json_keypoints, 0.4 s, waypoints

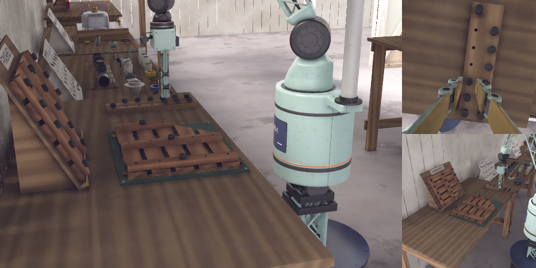R 520 -244 76, 0 0 -100, -1 -100 0, 35. Base. Camera 857 1799 613, -22 -92 -33, -97 23 -1
{"arm": {"points": [520.1, -244.6, 195.7, 520.6, -217.1, 75.7, 520.3, -271.6, 75.6]}, "base": [0.0, 0.0, 0.000]}

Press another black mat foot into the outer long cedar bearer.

{"arm": {"points": [520.1, -244.4, 182.8, 520.6, -217.1, 62.8, 520.3, -271.7, 62.8]}, "base": [0.0, -0.1, 0.000]}
